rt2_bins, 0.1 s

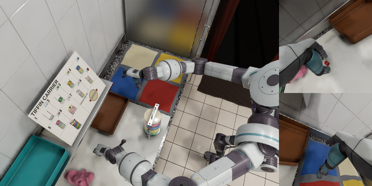R 900 -54 157, 13 -4 -99, 95 -29 13, 119, tips 21 -14 152, 30 130 154, 6 130 155. L 863 471 34, -1 -1 -100, -100 0 1, 40, tips 21 -28 153, 30 -88 154, 6 -88 154. Base. Camera 496 763 1519, 20 -47 -86, -92 -39 0

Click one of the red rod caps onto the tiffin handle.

0 128 128 128 128 128 128 0 128 128 128 128 128 128 128 128 128 128 128 126 128 128 128 169 128 128 128 128 128 128 128 128 128 128 128 128
